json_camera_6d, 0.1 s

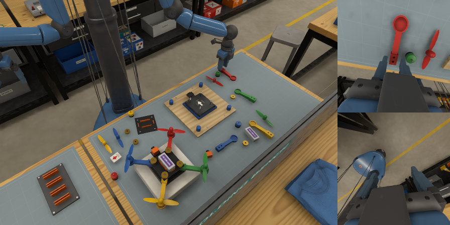R -718 -143 1025, 0 62 78, -98 15 -12, 94. L 321 -277 1345, 0 62 78, -77 50 -40, 36. Base. Camera 1720, 0 -62 -78
{"right": {"position": [-0.718, -0.143, 1.025], "rotation": [0.193, 0.767, -0.612, -0.981, 0.150, -0.122], "gripper": 0.094}, "left": {"position": [0.321, -0.277, 1.345], "rotation": [0.637, 0.603, -0.480, -0.771, 0.499, -0.397], "gripper": 0.036}, "base": [0.000, 0.000, 0.000]}

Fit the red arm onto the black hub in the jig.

{"right": {"position": [-0.718, -0.143, 1.024], "rotation": [0.193, 0.767, -0.612, -0.981, 0.149, -0.123], "gripper": 0.094}, "left": {"position": [0.322, -0.266, 1.358], "rotation": [0.637, 0.602, -0.481, -0.771, 0.499, -0.396], "gripper": 0.036}, "base": [0.000, 0.000, 0.000]}
